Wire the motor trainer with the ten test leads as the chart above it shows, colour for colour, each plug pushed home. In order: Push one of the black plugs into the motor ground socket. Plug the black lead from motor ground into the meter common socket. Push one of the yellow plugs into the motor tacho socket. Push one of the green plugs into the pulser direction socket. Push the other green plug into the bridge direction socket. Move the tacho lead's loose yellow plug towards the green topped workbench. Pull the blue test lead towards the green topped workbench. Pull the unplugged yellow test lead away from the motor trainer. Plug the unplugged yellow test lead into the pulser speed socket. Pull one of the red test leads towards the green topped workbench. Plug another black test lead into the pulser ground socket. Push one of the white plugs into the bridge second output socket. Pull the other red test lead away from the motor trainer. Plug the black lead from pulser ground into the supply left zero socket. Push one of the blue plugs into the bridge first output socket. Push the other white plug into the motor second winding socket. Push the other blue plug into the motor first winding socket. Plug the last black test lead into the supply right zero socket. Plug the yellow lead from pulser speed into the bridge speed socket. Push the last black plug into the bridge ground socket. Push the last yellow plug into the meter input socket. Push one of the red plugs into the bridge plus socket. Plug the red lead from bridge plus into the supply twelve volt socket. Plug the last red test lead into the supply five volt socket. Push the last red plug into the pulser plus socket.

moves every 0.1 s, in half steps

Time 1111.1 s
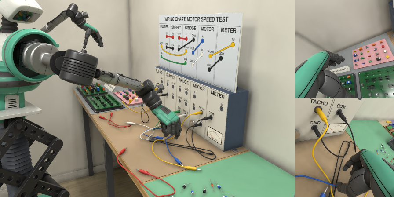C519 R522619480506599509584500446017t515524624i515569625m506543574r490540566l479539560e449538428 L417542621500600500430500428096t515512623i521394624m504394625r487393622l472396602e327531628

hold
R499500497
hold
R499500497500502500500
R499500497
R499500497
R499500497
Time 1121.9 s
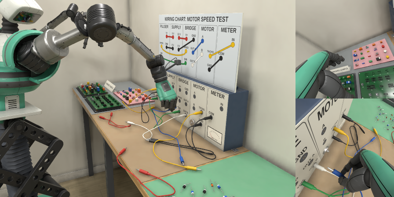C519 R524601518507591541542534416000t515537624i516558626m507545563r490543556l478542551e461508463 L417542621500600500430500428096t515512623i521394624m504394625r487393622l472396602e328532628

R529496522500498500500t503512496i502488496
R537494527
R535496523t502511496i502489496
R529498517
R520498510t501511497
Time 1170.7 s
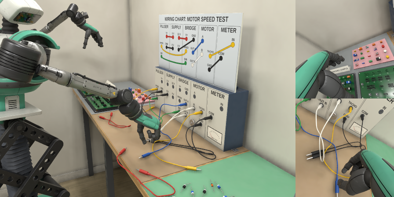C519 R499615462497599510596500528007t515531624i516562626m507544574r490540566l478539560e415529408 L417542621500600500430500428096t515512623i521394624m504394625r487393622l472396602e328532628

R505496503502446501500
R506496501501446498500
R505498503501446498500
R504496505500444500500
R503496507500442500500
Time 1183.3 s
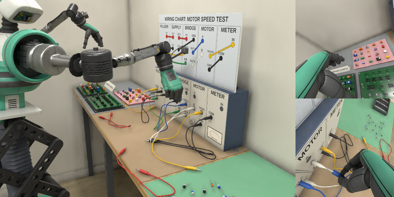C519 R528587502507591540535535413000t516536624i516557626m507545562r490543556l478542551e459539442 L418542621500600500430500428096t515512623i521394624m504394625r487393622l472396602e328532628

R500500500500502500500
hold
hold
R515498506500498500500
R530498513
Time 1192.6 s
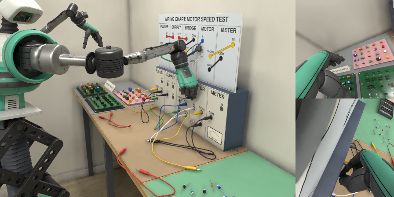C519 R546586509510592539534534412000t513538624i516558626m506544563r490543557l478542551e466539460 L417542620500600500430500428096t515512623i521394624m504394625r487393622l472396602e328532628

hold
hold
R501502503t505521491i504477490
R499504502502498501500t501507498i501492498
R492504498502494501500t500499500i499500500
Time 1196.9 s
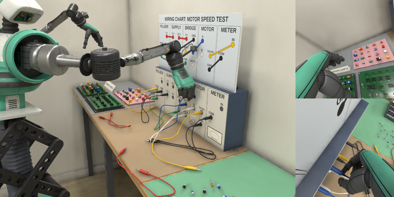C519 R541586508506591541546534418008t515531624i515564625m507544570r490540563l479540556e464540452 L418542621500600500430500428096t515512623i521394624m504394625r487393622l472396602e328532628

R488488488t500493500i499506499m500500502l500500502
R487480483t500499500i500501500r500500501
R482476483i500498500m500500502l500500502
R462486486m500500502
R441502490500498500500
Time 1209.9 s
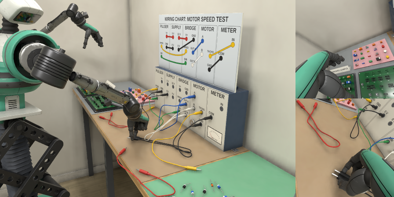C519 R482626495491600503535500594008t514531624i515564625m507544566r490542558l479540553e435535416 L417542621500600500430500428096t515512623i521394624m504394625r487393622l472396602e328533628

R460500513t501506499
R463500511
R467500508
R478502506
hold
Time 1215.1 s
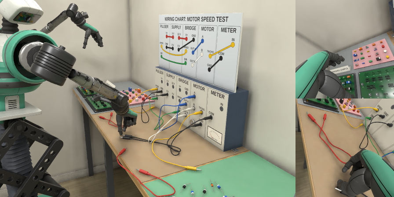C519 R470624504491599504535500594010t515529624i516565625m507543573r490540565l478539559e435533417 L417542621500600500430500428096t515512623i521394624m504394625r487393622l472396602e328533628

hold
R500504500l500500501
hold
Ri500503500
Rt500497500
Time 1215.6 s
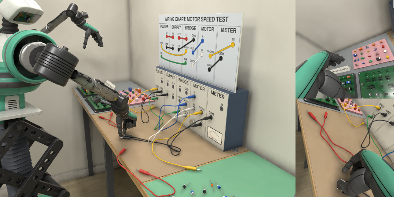C519 R470627505490599504535500594010t515528624i515565625m507543574r490540566l479539560e436534417 L417542621500600500430500428096t515512623i521394624m504394625r487393622l472396602e328533628

R500500500
R501498498
R504498493t500497501i499502501
R506498485t500503500i500499500
R505500480t501508499i501493499m500500497r500501498l500501498
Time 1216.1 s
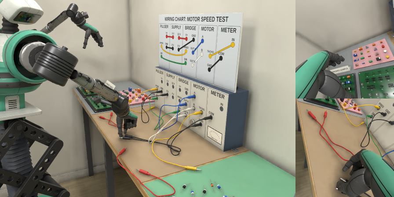C519 R471627503490599503535500594015t515526625i515568626m507543574r490540566l479539560e436533417 L417542621500600500430500428096t515512623i521394624m504394625r487393622l472396602e328533628

R502500480t500501500i500499500m499500500r500500501l501500500
R507500488m500500501r500500501
R516498496l500500501
R522498499
R523500497
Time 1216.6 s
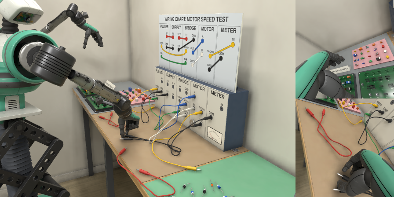C519 R473627501490599504535500594013t515527624i515567626m507543574r490540566l479539560e435534417 L417542621500600500430500428096t515512623i521394624m504394625r487393622l472396602e328533628

R522500494
R520500493
R520500493
R517500494
R512500496
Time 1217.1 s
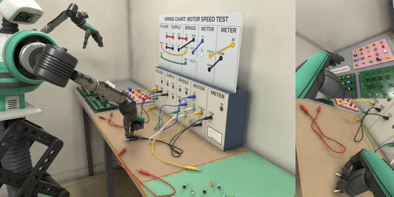C519 R479627499490599504535500594013t515527625i515567626m507543574r490540566l478539560e436535417 L417542621500600500430500428096t515512623i521394624m504394625r487393622l472396602e328533628

hold
hold
hold
hold
hold
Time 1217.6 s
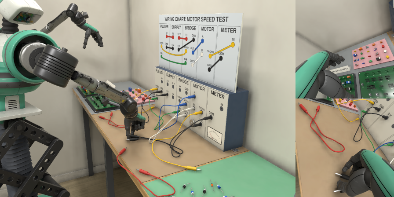C519 R479627499490599504535500594013t515527625i515567626m507543574r490540566l478539560e436535417 L417542621500600500430500428096t515512623i521394624m504394625r487393622l472396602e328533628

R501500498
hold
hold
Ri500499499
hold
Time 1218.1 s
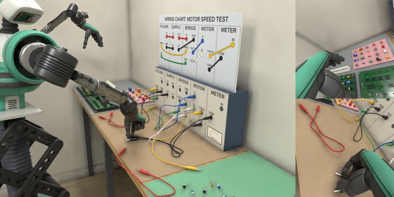C519 R480627499490599504535500594013t515527625i515567625m507543574r490540566l478539560e436535417 L417542621500600500430500428096t515512623i521394624m504394625r487393622l472396602e328533628

Rt500504500i500496500
R500496500t500504499i500498500r500500499
R502492501t501508498i501495499m500500497r500500497l501500498
R504480500500494500500t500509498i501493498l501500497
R513472498500488500500m500500497r500500497
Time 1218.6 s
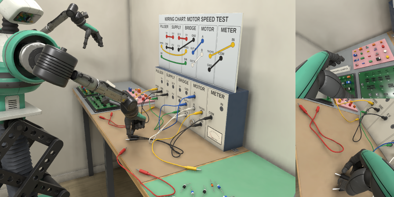C519 R480626499490599503535500594005t516533623i516562624m507543573r490540565l479539558e436534417 L417542621500600500430500428096t515512623i521394624m504394625r487393622l472396602e328533628

R533476496500484500500t499495501i499504501m500500502r500500502l500500502
R548484494500482500500t500498501i500501501m500500502r500500502l500500502
R552490494501482498500t500495502i499504502m499500503r500500503l500500502
R543492495501484498500t500501500i500499500m499500501r500500501
R523496497t500498500i499501500
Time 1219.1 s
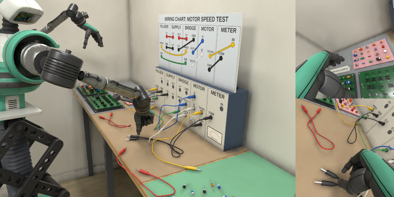C519 R490621497490600502520500598005t515532624i516562625m506543574r490540566l479539559e440537420 L418542621500600500430500428096t515512623i521394624m504394625r487393622l472396602e328533628

hold
R500498500
hold
R497500501
R484504504499502502500
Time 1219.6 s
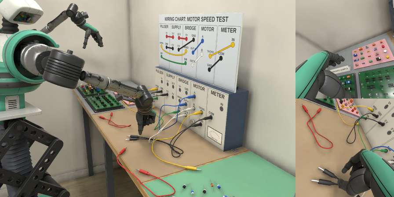C519 R491621497490600502519500598007t515531624i515562625m506543574r490540566l479539559e440537420 L417542621500600500430500428096t515512623i521394624m504394625r487393622l472396602e328533628

R469508509499504502500
R472518509500506500500
R481528505
R492528502
R497522501
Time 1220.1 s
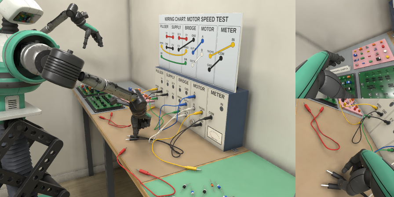C519 R486626499490599502522500598007t515531624i515562625m506543574r490540566l479539559e440537420 L417542621500600500430500428096t515512623i521394624m504394625r487393622l472396602e328533628

R500512500
hold
hold
Rt500504499i500496499m500500499r500500499l500500499
R500504500t501507498i501493498m500500497r500500497l500500497
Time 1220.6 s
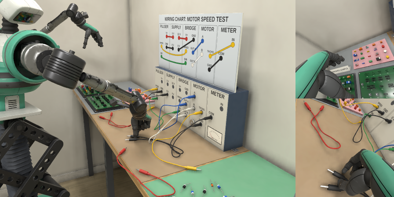C519 R486627499490599502522500598007t515531624i515562625m506543574r490540566l479539559e441537420 L417542621500600500430500428096t515512623i521394624m504394625r487393622l472396602e328533628

Ri501494498l501500497
Rm500500497r500500497
Ri500499500m500500497r500500497l501501498
Rm500500497l500500498
Rm500500497r500500497l500500498
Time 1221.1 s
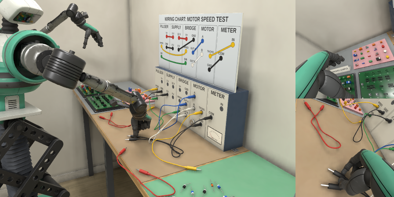C519 R486627499490599502522500598002t515534623i516558624m506543569r490540561l479540555e441537420 L417542620500600500430500428096t515512623i521394624m504394625r487393622l472396602e328533628

Ri500498499m500500497r500500497l500500498
Rm500500497l500501498
Rm500500497r500501498l500501498
Ri500498500
Rm500501498l500501499
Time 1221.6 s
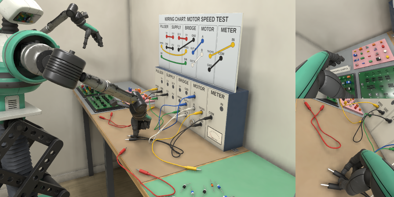C519 R486627499490599502522500598001t515534623i516557623m506544565r490540558l478541552e441537420 L417542621500600500430500428096t515512623i521394624m504394625r487393622l472396602e328533628

Rr499501499
Rt500505499
Rr500501499
Rr500502499
Ri500497499
hold
Rt501507498i501495498
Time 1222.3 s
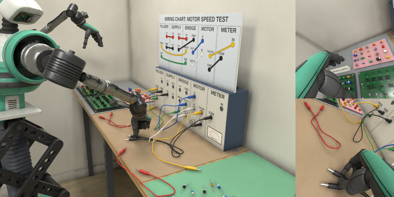C519 R486627499490599502522500598002t515534623i516557624m506545564r490543556l478542552e441537420 L417542621500600500430500428096t515512623i521394624m504394625r487393622l472396602e328533628

R500500500t501508498m500500499
Ri501495498l500500499
R499498502
R499496502i501494498
R500494500
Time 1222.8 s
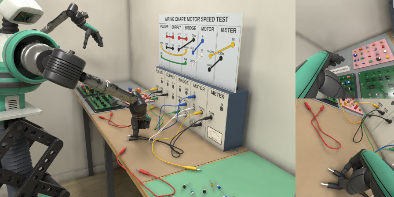C519 R486627499490599502522500598000t516535623i516557624m506545563r490543556l478542551e440537420 L417542621500600500430500428096t515512623i521394624m504394625r487393622l472396602e328533628

R500488500
R500484500
R492482505500508500500
R479486515500522500500
R469488525498534499500
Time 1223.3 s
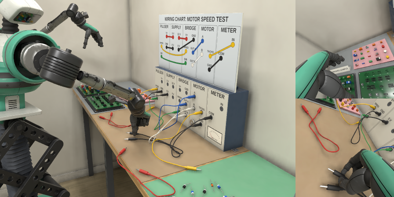C519 R484624500490599503528500596000t516535623i516557624m506545563r490543556l478542551e438536419 L418542621500600500430500428096t515512623i521394624m504394625r487393622l472396602e328533628

R467486532500538500500e488488493
R475480538502538501500
R486476543502538501500
R497474547499538502500
R503472550500540500500
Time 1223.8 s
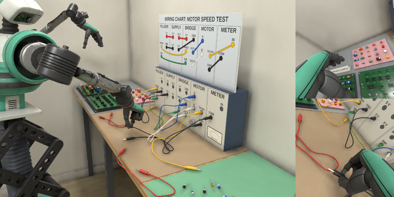C519 R479619509491599506555500584000t516535623i516557624m506545563r490543556l478542551e438534419 L417542621500600500430500428096t515512623i521394624m504394625r487393622l472396602e328533628

R505472550502540501500
R506472548502540501500
R508474545501540503500
R513474540501540503500
R517476534502540504500
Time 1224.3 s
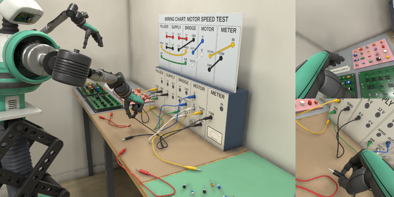C519 R481612522492599510582501557000t516535623i516557624m506545563r490543556l478542551e445538425 L417542621500600500430500428096t515512623i521394624m504394625r487393622l472396602e328533628

R519476530501538505500
R518480529501538505500
R519478530501538505500
R520480528501538505500
R520478528500538507500
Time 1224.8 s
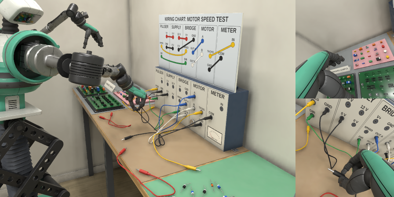C519 R486606530491599514596505527000t515535623i516557624m506545563r490543556l478542551e453540434 L417542621500600500430500428096t515512623i521394624m504394625r487393622l472396602e328533628

R520480526500538507500
R520480526501538505500
R521482524501538505500e527496544
R520484521501536505500e524496545
R522486518503536507500
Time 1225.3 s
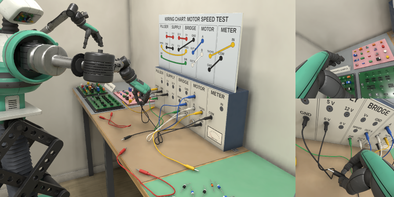C519 R491602536491598519599510494000t515536623i516557624m506545563r490543556l478542551e460540445 L417542621500600500430500428096t515512623i521394624m504394625r487393622l472396602e328533628

R521492515505538508500
R522490513507538509500
R522492511508536507500
R522492511508536507500
R522492511506536506500
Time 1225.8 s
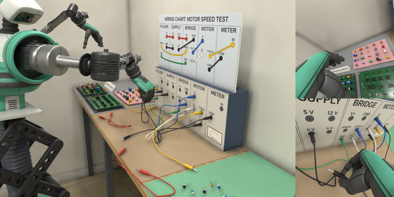C519 R497600540492596527592517466000t515536623i516557624m506545563r490543556l478542551e464541452 L417542621500600500430500428096t515512623i521394624m504394625r487393622l472396602e328533628

R521492512505538508500
R522492511507538509500
R522494511508536507500
R523496509506536506500
R523498509506538506500
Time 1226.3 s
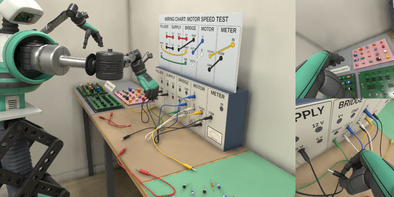C519 R503598543496594535573527437000t515536623i516557624m506545563r490543556l478542551e466542460 L417542621500600500430500428096t515512623i521394624m504394625r487393622l472396602e328533628

R522502506506538506500
R523508504504538505500e506498529
R524510503504538505500
R524508503504538505500
R523510504503536507500
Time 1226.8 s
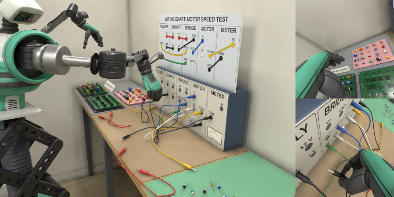C519 R509600544504592539546533418000t515536623i516557624m506545563r490543556l478542551e468543467 L417542621500600500430500428096t515512623i521394624m504394625r487393622l472396602e328533628

R519508504504528505500
R509504501503516502500
hold
hold
Rt502506499i501493498
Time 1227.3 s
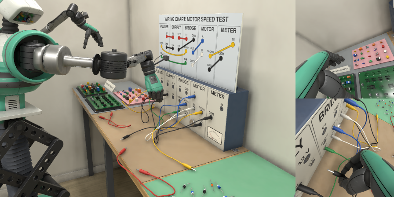C519 R512601545508591540534536413000t515536623i516557624m506545563r490543556l478542551e468543470 L417542621500600500430500428096t515512623i521394624m504394625r487393622l472396602e328533628

hold
R503500502
R516500508499504502500
R531500514498506503500t502508498i501492497
R538500518498506503500
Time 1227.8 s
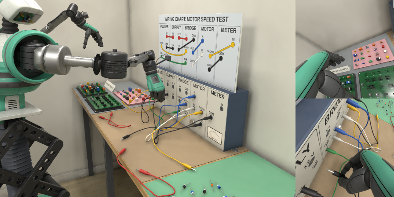C519 R514601545507591540533535412000t515535624i517557624m506545563r490543556l478542551e468544473 L417542620500600500430500428096t515512623i521394624m504394625r487393622l472396602e328533628

R535500519499504502500
R529500515
R520498510
R511498504
hold
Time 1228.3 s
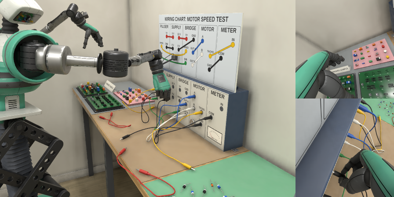C519 R521601549507592539530535411000t514536624i516557624m506544563r490543556l478542551e468544480 L417542621500600500430500428096t515512623i521394624m504394625r487393622l472396602e328533628

hold
hold
hold
R497500498
R491500495
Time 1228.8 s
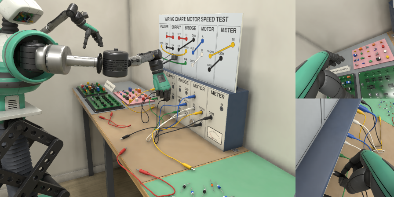C519 R521601549507592539530535411000t515536624i516557624m506544563r490543556l478542551e468544480 L417542621500600500430500428096t515512623i521394624m504394625r487393622l472396602e328533628

R483500490
R477498488
R477498488
R480498490
hold
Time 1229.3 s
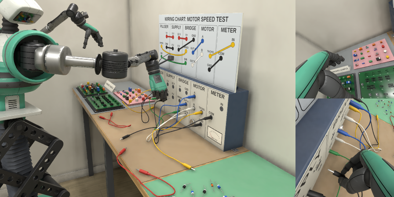C519 R517601547507592539530535411000t515536624i516557624m506544563r490543556l478542551e468544475 L417542621500600500430500428096t515512623i521394624m504394625r487393622l472396602e328533628

R497500498
hold
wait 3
R499498502
R499496502
hold
